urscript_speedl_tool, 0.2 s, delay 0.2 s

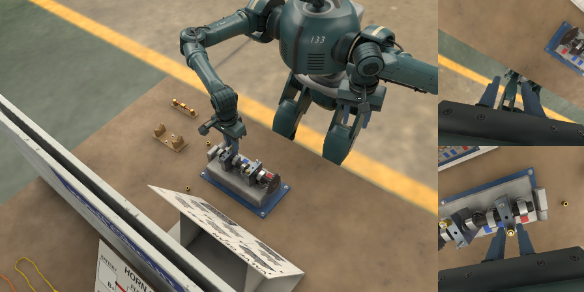R -97 1001 847, 1 100 0, -69 0 73, 22. L 258 828 747, -2 100 0, -91 -2 41, 40. Base. Camera 1141, -11 76 64, 99 14 0

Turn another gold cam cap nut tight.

speedl(in_tool([0.000, 0.000, 0.000, 0.00, 0.00, -0.63]), a=5) # right
rq_move(204) # right
speedl(in_tool([0.000, 0.000, 0.000, 0.00, 0.00, 0.00]), a=5) # left
rq_move(162) # left
set_base([0.000, 0.000, 0.00])
